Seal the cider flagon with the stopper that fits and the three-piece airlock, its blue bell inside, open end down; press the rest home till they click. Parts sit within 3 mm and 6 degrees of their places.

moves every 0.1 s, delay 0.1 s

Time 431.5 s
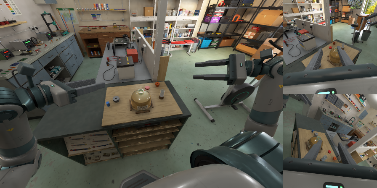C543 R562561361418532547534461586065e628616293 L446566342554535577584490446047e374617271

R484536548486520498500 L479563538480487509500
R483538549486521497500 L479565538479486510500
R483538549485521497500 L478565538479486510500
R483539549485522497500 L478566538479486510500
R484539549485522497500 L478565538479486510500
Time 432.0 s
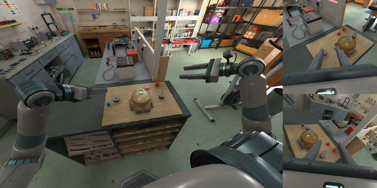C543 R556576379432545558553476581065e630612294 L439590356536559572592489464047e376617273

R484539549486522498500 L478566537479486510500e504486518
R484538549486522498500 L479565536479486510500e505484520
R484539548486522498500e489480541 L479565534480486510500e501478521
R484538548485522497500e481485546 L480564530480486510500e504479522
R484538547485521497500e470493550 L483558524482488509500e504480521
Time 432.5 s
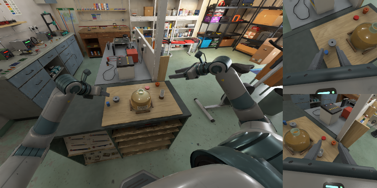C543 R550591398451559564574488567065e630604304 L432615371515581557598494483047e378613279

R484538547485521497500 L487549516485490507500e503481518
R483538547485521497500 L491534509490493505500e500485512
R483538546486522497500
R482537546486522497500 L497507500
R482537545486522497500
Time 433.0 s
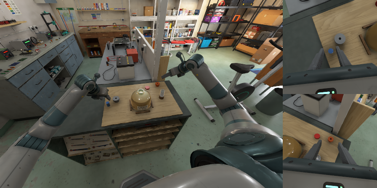C543 R545606416471573562589497546065e617603323 L428631376503590544600500494047e379606285

R482538545485521497500
R482539544485521497500
R483541541485521497500
R484542537486521497500e444493534
R487539529488518497500e454491527
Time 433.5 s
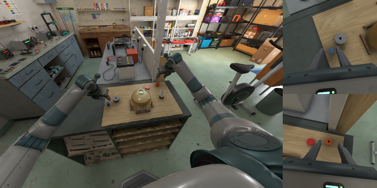C543 R539621433489585551598501520065e595605338 L428631376502590544600500495047e379606285

R491534520490515498500e465492520
R496524511493511499500
R498514505
R499506501
hold
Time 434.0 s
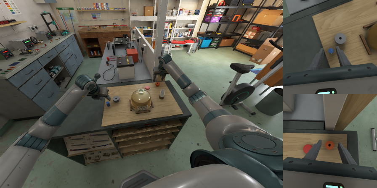C543 R536633440498591542600500504065e583603346 L428631376502590544600500495047e379606285

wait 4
R499497498
R499497497 L499499498
hold
hold
hold
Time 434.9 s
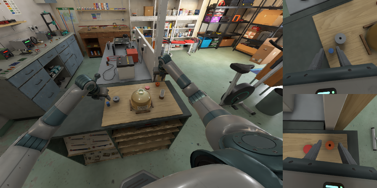C543 R536633439498591542600500503065e582603346 L428631376502590544600500495047e379606285

R500500499
R501509499
R501520499
R501528499
R501530499
R501522499
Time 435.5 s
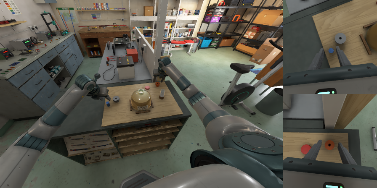C543 R536639440498591542600500503065e583604345 L428631376502590544600500495047e379606285

R500513499
hold
hold
hold
R500499499500500500460
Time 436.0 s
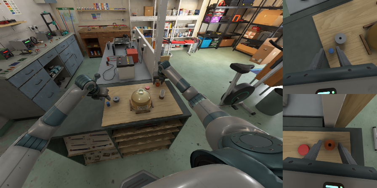C543 R537643440498591542600500503065e583607343 L428631376502590544600500495047e379606285

R500498499500500500460
R500498499500500500460
R499498499500500499490
R499498499500500499490
R499498498500500500490
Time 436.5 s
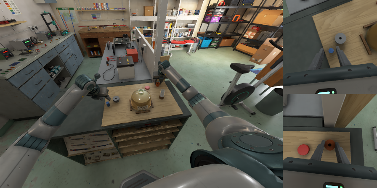C543 R537643440499591542600500503041e583607343 L428631376502590544600500495047e379606285

hold
hold
R500498499501500500500
hold
hold
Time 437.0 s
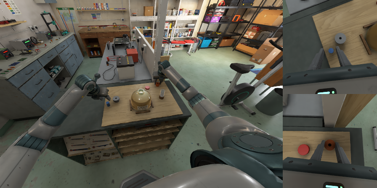C543 R537643440498591542600500503041e583607343 L428631376502590544600500495047e379606285

hold
hold
R494488492
R487477484
R477465473500498500500e501488506
R468458463500497500500e505480509
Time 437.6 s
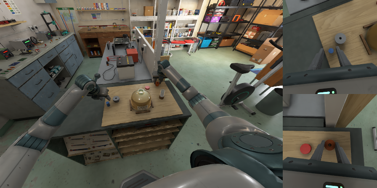C543 R535640438498590543600500503041e583607343 L428631376502590544600500495047e379606285

R462455456499495500500e507474512
R458455452499493500500e507470514
R456455450499492500500e504467516
R455456449499491500500e500465517
R455456448499491500500e498461518
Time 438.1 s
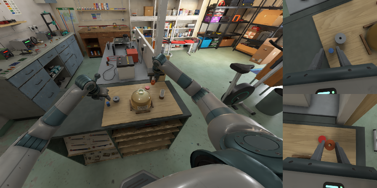C543 R520624422496590543599500510041e586598347 L428631376502590544600500495047e379606285

R455457448499491500500e496456519
R454457447499491500500e493448521
R454458447499491500500e490443521
R455460447499491500500e486443520
R457465449498491500500e482449518
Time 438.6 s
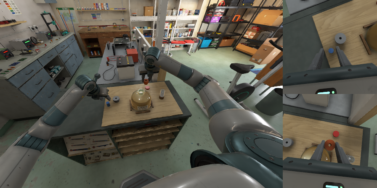C543 R503608404491590543598499522041e585582354 L428631376502590544600500495047e379606285

R464478457498493500500e485461513
R472491466498494500500e486476509
R482499478
hold
hold
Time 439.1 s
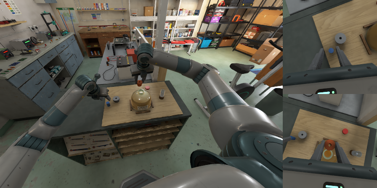C543 R492602390488591540596499529041e580567359 L428631376502590544600500495047e379606285

hold
L500498498
hold
R500499497
R504500489
R508501479
R511502474
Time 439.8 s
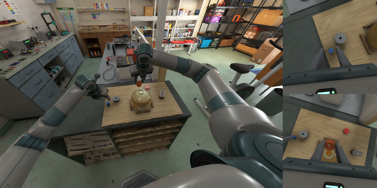C543 R491602389488591540595500530041e580567359 L428631376502590544600500495047e379606285

R511504473e512496497
R508507479500500500500e512495497
R505510486e508492498
R502512492
R500514496 L500500499
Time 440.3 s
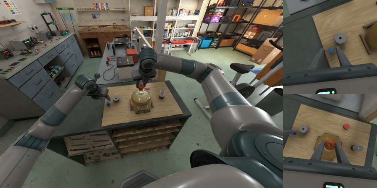C543 R495605381488591541595500530041e584566358 L428631376502590544600500495047e379606285

R500516498
R500518499
R500520500
R499520500
R499515500
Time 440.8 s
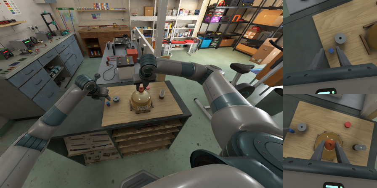C543 R495611381487591540595500530041e586568357 L428631376502590544600500495047e379606285

hold
hold
hold
hold
hold
